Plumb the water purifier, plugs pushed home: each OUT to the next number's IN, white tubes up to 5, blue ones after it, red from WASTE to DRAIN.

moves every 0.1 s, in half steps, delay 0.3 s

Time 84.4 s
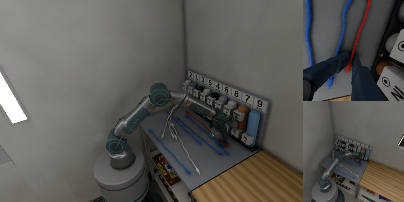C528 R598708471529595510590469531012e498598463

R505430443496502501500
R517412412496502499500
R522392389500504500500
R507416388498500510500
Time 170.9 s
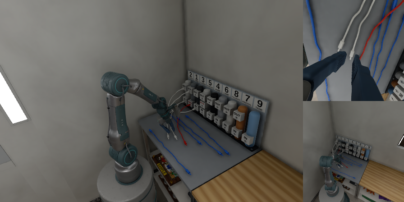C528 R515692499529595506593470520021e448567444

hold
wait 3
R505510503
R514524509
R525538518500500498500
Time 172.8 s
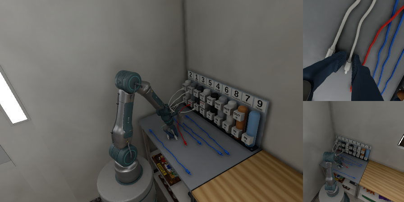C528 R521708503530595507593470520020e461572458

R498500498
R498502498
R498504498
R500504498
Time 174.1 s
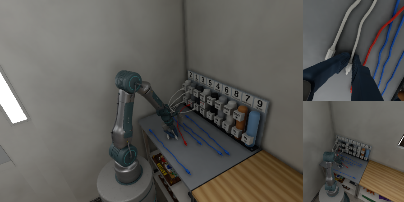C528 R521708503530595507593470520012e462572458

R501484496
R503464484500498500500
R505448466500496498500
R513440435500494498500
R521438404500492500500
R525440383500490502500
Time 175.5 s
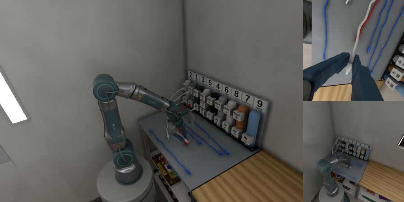C528 R532678460528595512588469537012e436566433

R545388417492470495500
R549390417490470493500
R556394419491470493500
R569402428490474491500
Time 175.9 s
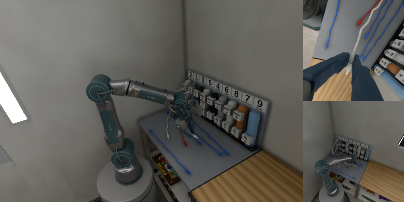C528 R540656442529595513577469556012e432566433

R587412434489478489500
R603420443488482487500
R612426446490484485500
R615428449489486483500
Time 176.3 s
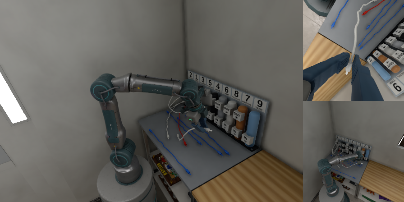C528 R552634426531594514562469572012e440566433

R617426449490486483500
R618426452490486483500
R614430457492484481500
R591440480494476483500
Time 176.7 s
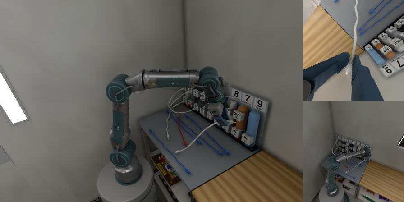C528 R575618414538592511549470582012e459568429

R562450507496464486500
R522468550497450490500
R490486581499438494500
R468492603501432497500
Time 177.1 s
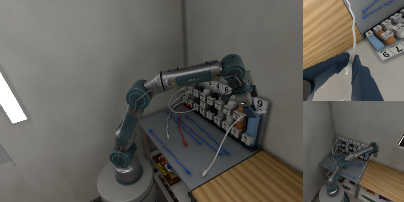C528 R597604406547588512534470589012e480576422

R461496605502428500500
R461500607500428500500
R459500606500428500500
R456498608502428500500
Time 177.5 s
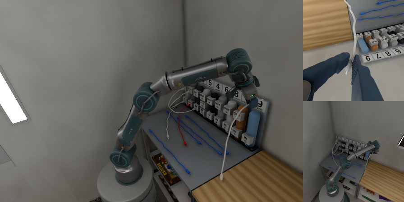C528 R597600420542586530493470595012e485578422

R456500605501428503500
R455506605501432503500
R455518605498438503500
R452538606496450505500
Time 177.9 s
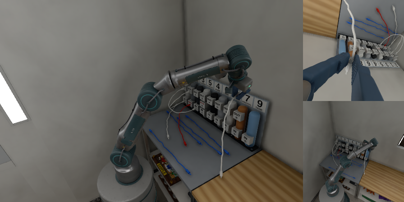C528 R590600442522586547447471579012e489580425

R453558608494464506500
R451572608492474506500
R452578608491480504500
R452580607491482504500
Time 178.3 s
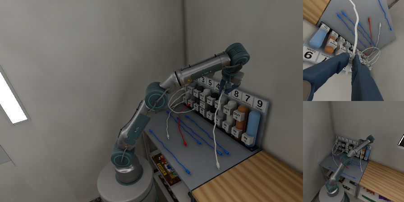C528 R581604464499587550418471549012e494583433

R451580606489482504500
R452580607489480504500
R452582605490482503500
R455582600489484505500
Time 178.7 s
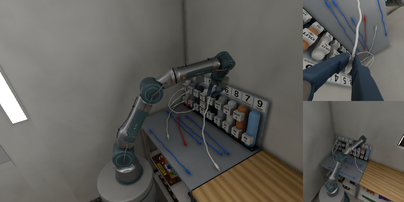C528 R572621486488589543412470537012e488580442

R461586592487488505500
R478600571483502506500
R494612547479516508500
R506620528478532510500
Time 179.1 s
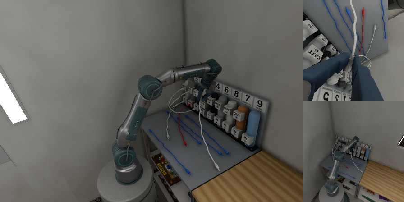C528 R562638508480592533409470528012e488581453

R510620524481546512500
R504606538490556512500
R491590557502562511500
R486578570509566505500
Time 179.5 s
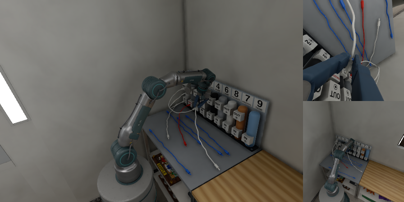C528 R560662520476595522414469540012e493587463

R488568571513564501500
R501554557510548500500
R514540542507530500500
R519524524505514498500
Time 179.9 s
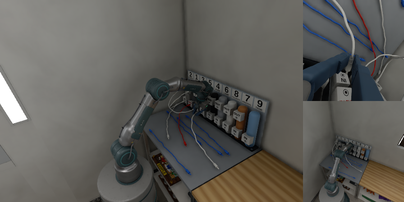C528 R560683531479593530442464573012e496592467

R515512511
R507502503
hold
hold
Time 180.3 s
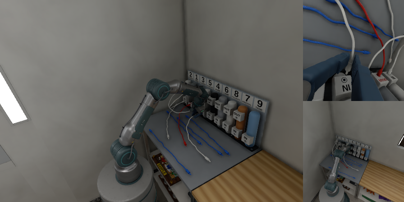C528 R562693541487591538462460583012e497594471

hold
hold
hold
hold
hold
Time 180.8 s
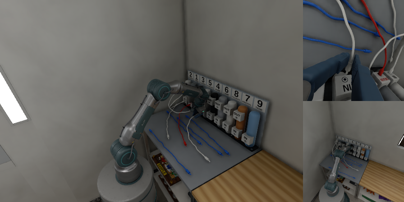C528 R563694542488591539462459583012e498595471

R509496504
R520494509
R520496509
R514496504
R510496502
R512496503
R511496505
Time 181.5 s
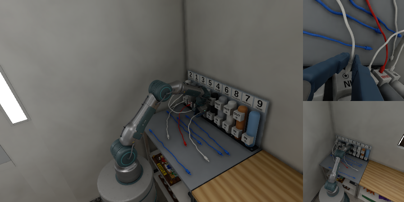C528 R566693543488591539462459583012e500597472

R511496505
hold
hold
R504496500
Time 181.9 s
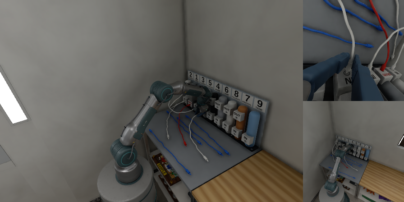C528 R569693544488591539462459583012e502599473

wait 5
R501496498500500500507
R499496497
hold
R496496498502500501500
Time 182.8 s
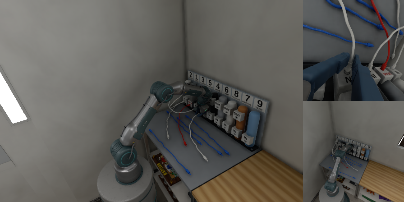C528 R569693544488591539461460583012e502600473

R490498498503502499500
R484502497502502496500
R479504498503502493500
R482506497503504493500
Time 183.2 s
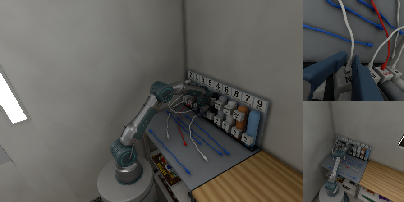C528 R569693544489591540462459583019e502599473

R491504492
R499502491
R507500494
R508500501
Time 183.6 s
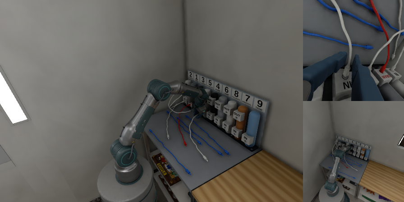C528 R566695544494591542462459583019e498595472

R506498502
hold
hold
R499496497500500500487
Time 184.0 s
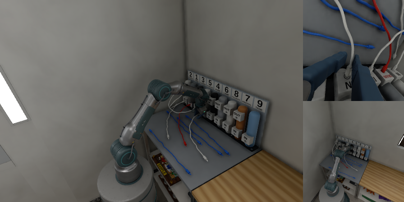C528 R567695544493591541462459583019e499596472

hold
hold
R500496500
hold
R500496500
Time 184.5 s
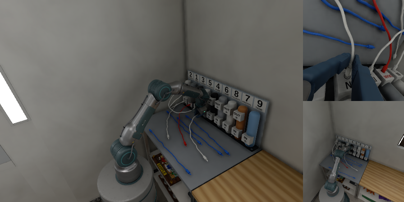C528 R567695543493591541462459583008e499596472

R500496500501500498497
hold
hold
hold
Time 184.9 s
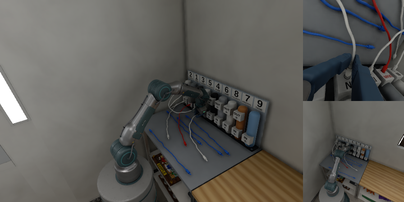C528 R567695543493591541462459583007e499596472

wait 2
R500496500499500502500
R500494500
R504496502499500502500
R511496505
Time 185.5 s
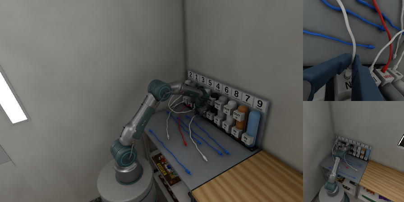C528 R567695543493591541462459583007e499596472

R515496506
R519496508
R524498510
R526498511
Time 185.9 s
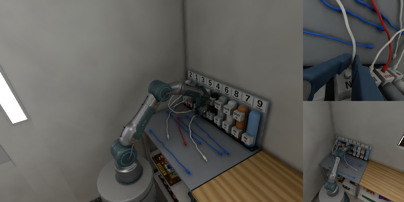C528 R567695544492591540463460584007e500597472

R520496508
hold
hold
R507498503
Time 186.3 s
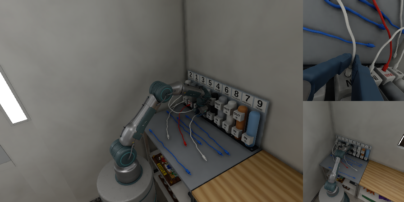C528 R569695544491591540463460584007e502599473

R498496499
R494496498
hold
hold
hold
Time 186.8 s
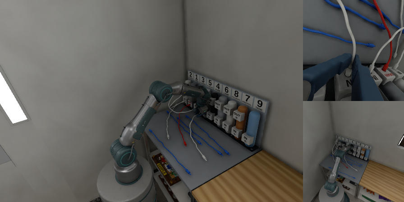C528 R569695544492591540463459584007e501598473

hold
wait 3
R496496498500500500514
R498496499
hold
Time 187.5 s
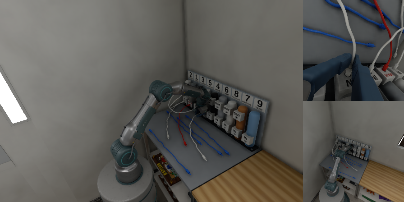C528 R569695544492591541463460583007e500597472

hold
R500494496
R497486492
R489472485
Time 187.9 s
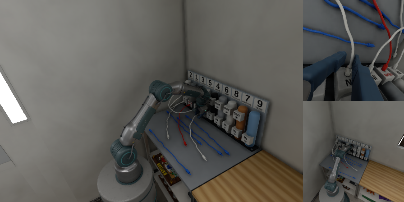C528 R569695544492591541463460583021e500597472

R481462477
R472448467500504500500
R465440460500508500500
R463432453497518501500
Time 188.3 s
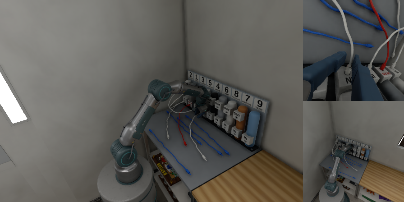C528 R567691542492591541463460583021e499596471

R465430446497532503500
R467440441495546503500
R467452436493556502500
R466464432493562505500
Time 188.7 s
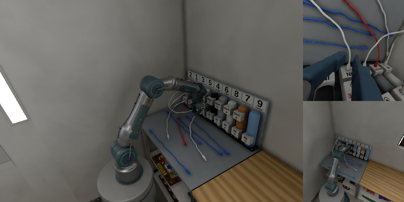C528 R560679534496591541471460587021e489586464

R466468428494564506500
R465472426494564506500
R464472427495564505500
R463472428495566506500
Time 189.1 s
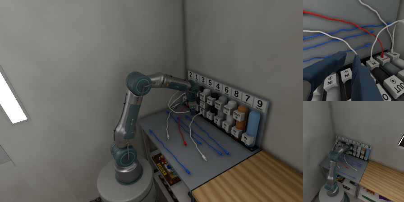C528 R554670520510593536510463592021e474575454

R460472426494564507500
R462472425497556507500
R462472428498544507500
R468476439498528504500
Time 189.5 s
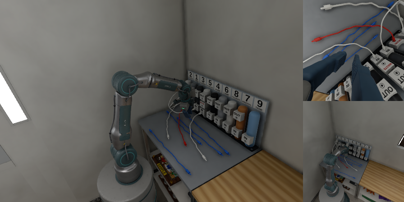C528 R546665505521594527553466578021e459569445

R477482460499514501500
R488492480499506502500
R495496493
R498498499
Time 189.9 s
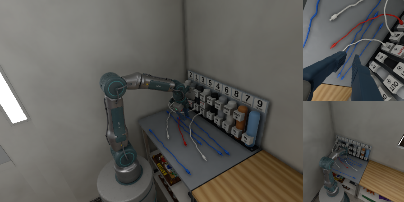C528 R539660491524595520573469560021e446566438

hold
hold
hold
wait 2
R494516495500510500500
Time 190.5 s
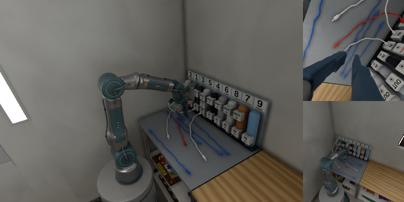C528 R538659490524595519575470559021e444566437

R487538487500522500500
R476572479500542500500
R469598471500556500500
R465612469498560499500
R467608471498556499500
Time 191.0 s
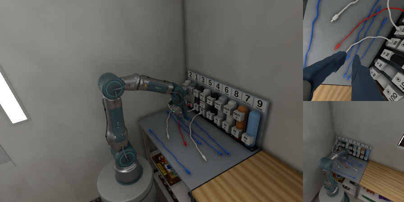C528 R537665488525595516581470551021e444566437

R473582477500540500500
R481554484502522500500
R489524492
R494506497500502500500
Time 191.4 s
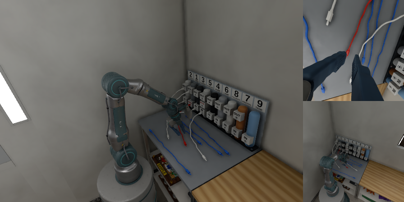C528 R530688482530595504594470515021e448567440

hold
hold
hold
hold
